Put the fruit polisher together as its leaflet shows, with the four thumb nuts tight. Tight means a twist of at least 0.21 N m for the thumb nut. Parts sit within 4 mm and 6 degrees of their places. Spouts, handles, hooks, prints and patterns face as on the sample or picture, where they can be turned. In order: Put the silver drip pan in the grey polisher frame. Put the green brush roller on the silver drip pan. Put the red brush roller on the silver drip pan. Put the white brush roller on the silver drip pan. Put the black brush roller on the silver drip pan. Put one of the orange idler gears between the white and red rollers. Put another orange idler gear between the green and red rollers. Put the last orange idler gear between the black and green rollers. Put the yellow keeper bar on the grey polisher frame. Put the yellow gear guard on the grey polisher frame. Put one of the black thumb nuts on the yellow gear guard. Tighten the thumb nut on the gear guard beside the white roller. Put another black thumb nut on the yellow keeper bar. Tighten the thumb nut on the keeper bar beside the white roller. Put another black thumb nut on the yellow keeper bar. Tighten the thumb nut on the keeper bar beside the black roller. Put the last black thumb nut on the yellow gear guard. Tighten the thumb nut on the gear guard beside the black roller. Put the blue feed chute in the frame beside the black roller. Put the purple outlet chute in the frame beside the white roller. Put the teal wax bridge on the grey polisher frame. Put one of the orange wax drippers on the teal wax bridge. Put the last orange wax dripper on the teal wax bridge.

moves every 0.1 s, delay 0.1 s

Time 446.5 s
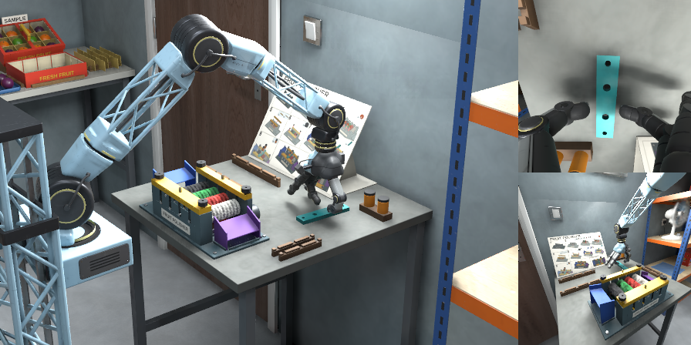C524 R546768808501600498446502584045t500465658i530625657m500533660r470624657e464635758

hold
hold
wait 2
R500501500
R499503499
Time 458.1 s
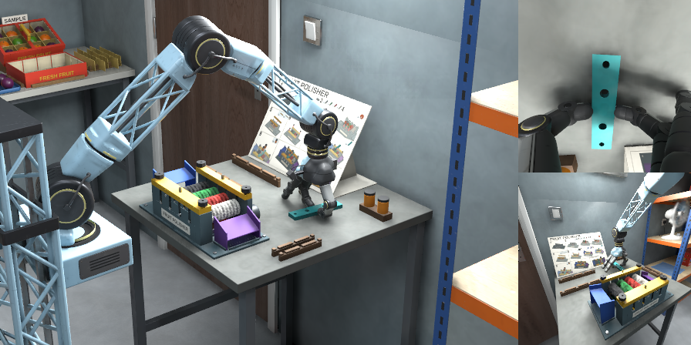C524 R541774814500600502449498586031t500470657i530618662m500524659r470618662e465636759

Rt500506498i500492506r500492506
R501500499499500500500i500492505r500492505
R501499499i500492505r500492505
R501498499i500492505r500492505
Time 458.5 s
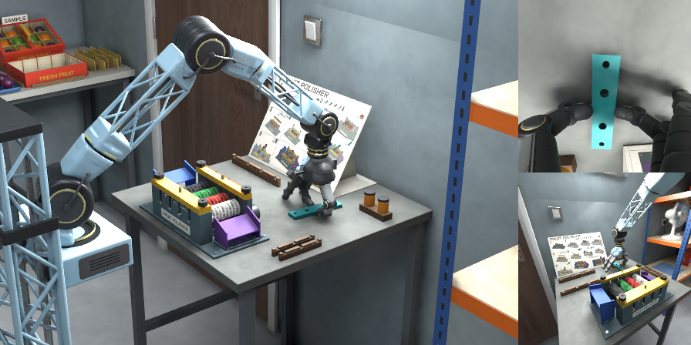C524 R541774814499600503449497586031t500470657i530615665m500524659r470614665e465636759

R500497499i500492505r500492505
R500495499i500492505r500492505
R499494499i500492505r500492505
R497494499i500492505r500492505
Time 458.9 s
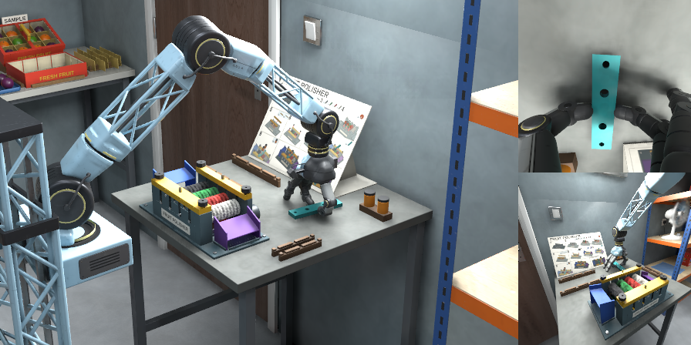C524 R541772814499600503449497586031t500470657i530608669m500524659r470608669e465636758

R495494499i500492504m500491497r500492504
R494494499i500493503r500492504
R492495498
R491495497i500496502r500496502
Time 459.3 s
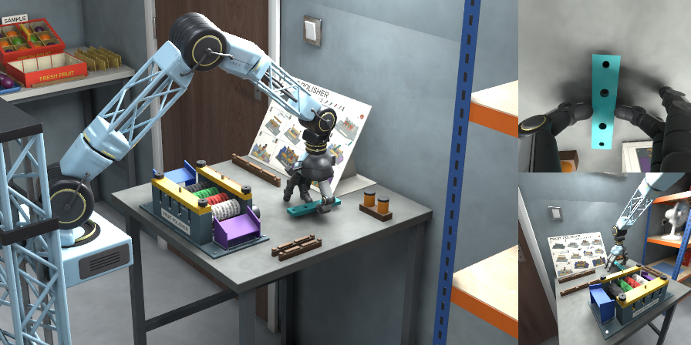C524 R539770814499600502449498586031t500470657i530598675m500524660r470598674e463634758

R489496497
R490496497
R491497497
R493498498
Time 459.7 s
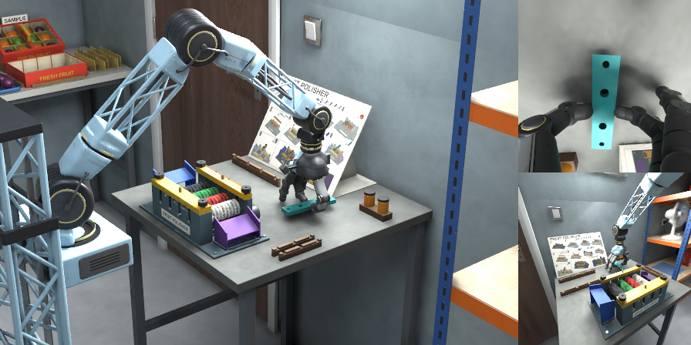C524 R535769812499600502449498586031t500470658i530595676m500524660r470595676e460631757

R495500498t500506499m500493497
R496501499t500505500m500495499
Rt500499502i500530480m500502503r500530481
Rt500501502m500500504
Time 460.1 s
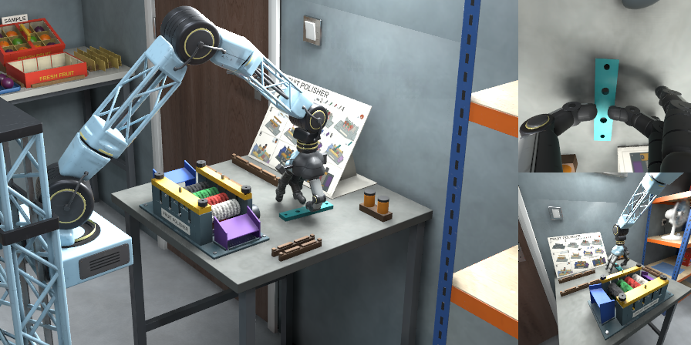C524 R533769812499600502449498586013t500477656i530594677m500514656r470595676e459630757

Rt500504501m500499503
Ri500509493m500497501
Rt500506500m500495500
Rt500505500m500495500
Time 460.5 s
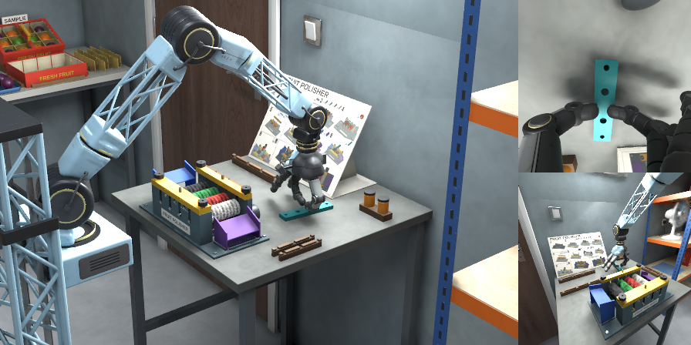C524 R533769812499600502449498586010t500480658i530624657m500513660r470624658e459630757

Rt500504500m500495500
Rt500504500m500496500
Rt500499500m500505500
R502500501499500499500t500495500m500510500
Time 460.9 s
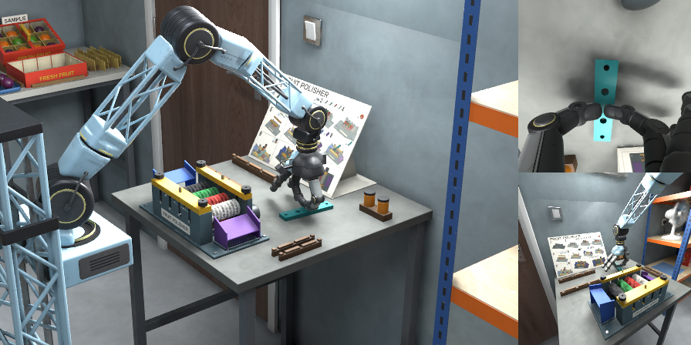C524 R533769812499600502449498586000t500485658i530625657m500508660r470624657e459630757

R504500503498501499500t500491500m500513500
Rt500489500m500513500
R501501501t500489500m500512500
Rt500488500m500512500
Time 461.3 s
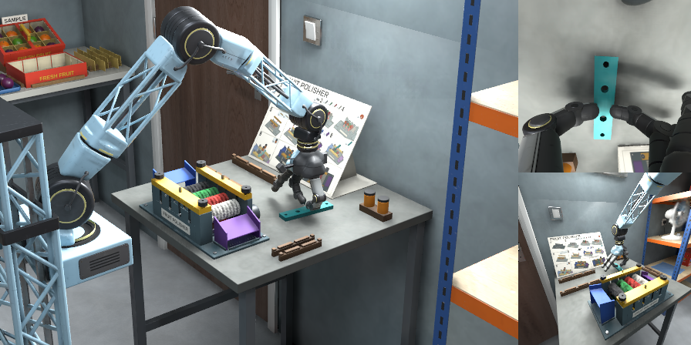C524 R534769813500600500449500586019t500478658i530625657m500520660r470624657e459630758

Rt500490501m500510500
hold
Rt500496500
Rt500498500
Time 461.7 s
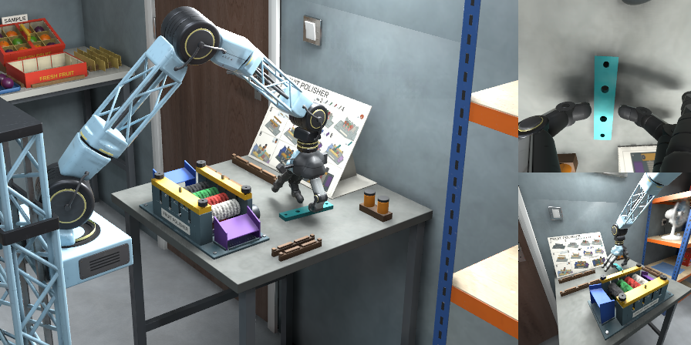C524 R534769812500600500449500586043t500466658i530625657m500533660r470624657e459630758

R500501500
R501503500
R502505500
R501506500
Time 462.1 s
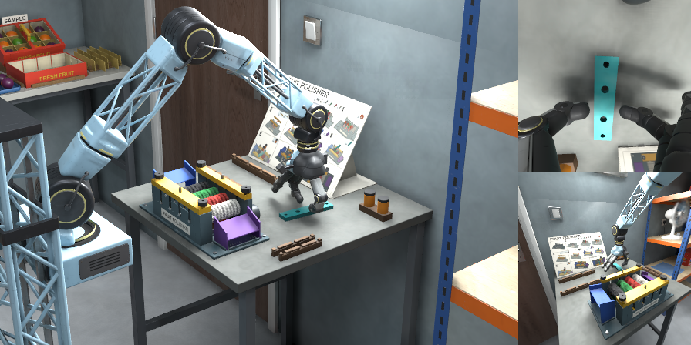C524 R534769812500600500449500586046t500464658i530625657m500534660r470624657e459631759

R500506500
R500506500
R500506500
R500506500
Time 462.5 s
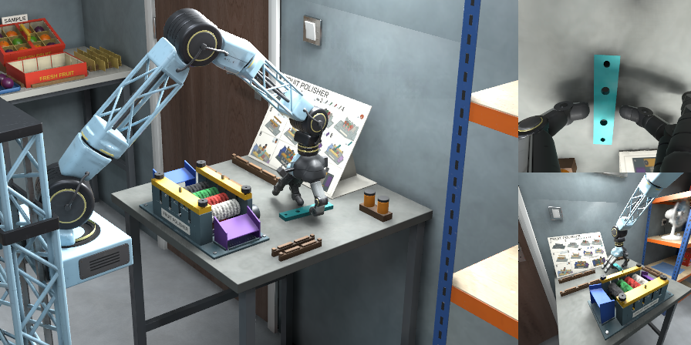C524 R534772812500600500449500586046t500464658i530625657m500534660r470624657e460632759

R500506500
R500506500
R500504500
R500500500m500499500
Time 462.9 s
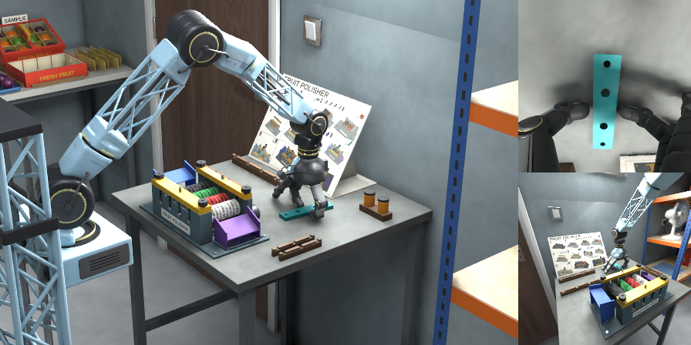C524 R534774813500600500449500586046t500464658i530625657m500533659r470624657e461633760

Rt500502500i500495504m500496499r500497503
Ri500493506m500494499r500493506
Rt500503499i500493506r500493506
Rt500503499i500492506r500492506
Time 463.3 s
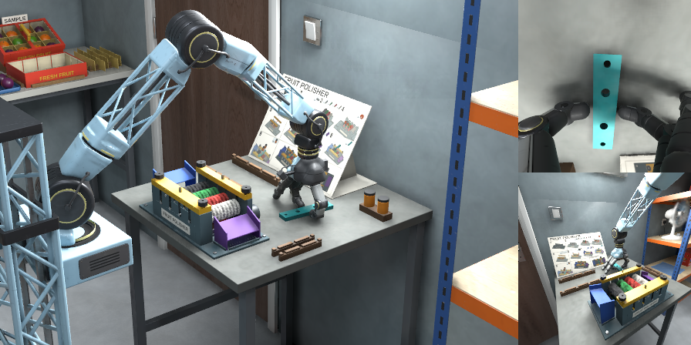C524 R534774812500600500450500586042t500465658i530621660m500530658r470622659e461633760

R500500499i500492506r500492506
Rt500503501i500506495m500500502r500505495
Rt500505501m500497502
hold
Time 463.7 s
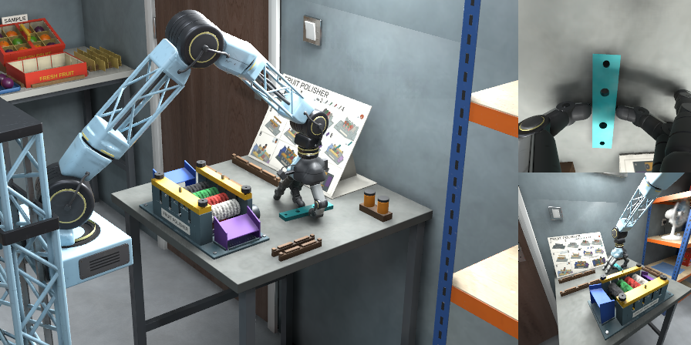C524 R534774813500600501449499586036t500468657i530618662m500528659r470618662e461633759

Rt500505500m500501500
Rt500500499i500499500m500498499r500500501
Rt500500499i500494505m500497499r500497503
R498500502i500493506r500494505
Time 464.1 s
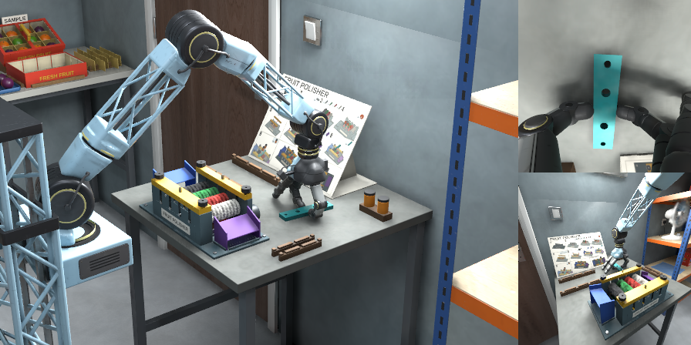C524 R534774812500600500450500586033t500471658i530624657m500528660r470625657e461633759

R494500506500499500500t500501499r500493506
R489500512500498500500t500502499i500493505r500492506
R483500518500497500500i500493505r500492506
R480501522i500493505m500497499
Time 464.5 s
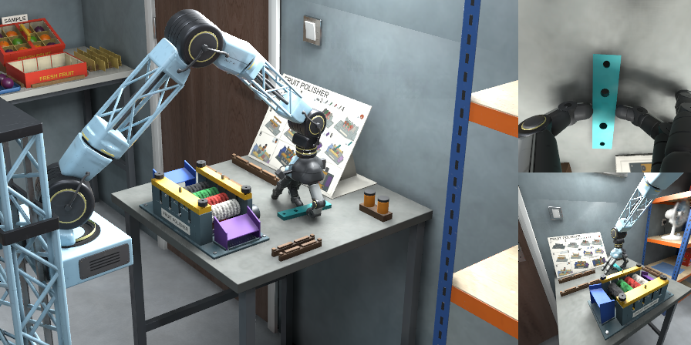C524 R532774815500600501449499586033t500470658i530618663m500526660r470618663e461632760

R478502523499497499500
R478502524498497499500r500496502
R478502524498497499500
R477503524498497499500
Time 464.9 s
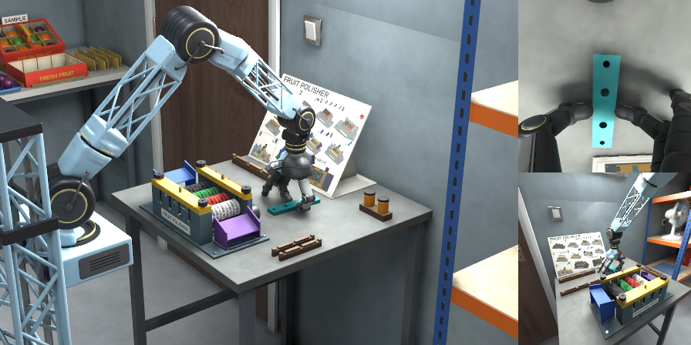C524 R524773823499600502446498584032t500470658i530612667m500526660r470612666e458631763

R477503524498496499500
R478503524
R478503525497497499500
R479503523498497499500
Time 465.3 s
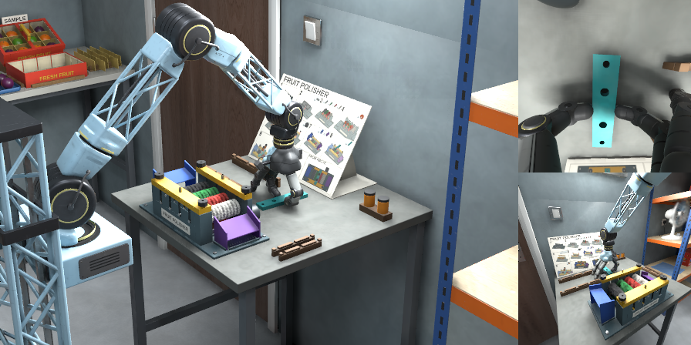C524 R516773832499600502443497582032t500470658i530612667m500526660r470611667e455630767

R482503519498497499500
R487503513
R490503509
R493503506498499498500
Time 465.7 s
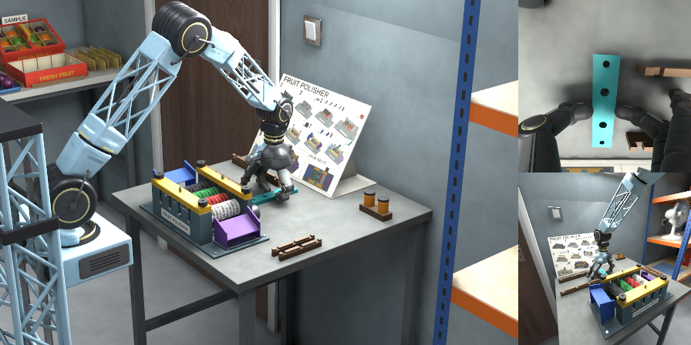C524 R509773839499600502440497580032t500470658i530612667m500526660r470611667e453630771

hold
hold
hold
R499501500m500498500r500499501
R500500498498500499500t500501500m500499500r500500501
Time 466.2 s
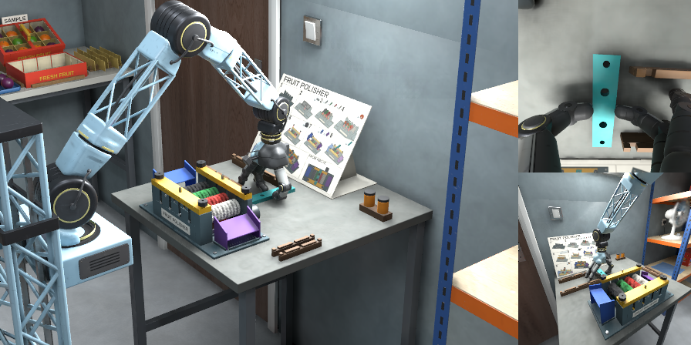C524 R508773841499600502440497580032t500470657i530611667m500526660r470610667e452629771

R500500498t500499500i500500501m500501500r500500499
R500500499i500499500r500499500
Rt500498500i500500499m500501500r500500499
Rt500498500m500502500r500499501
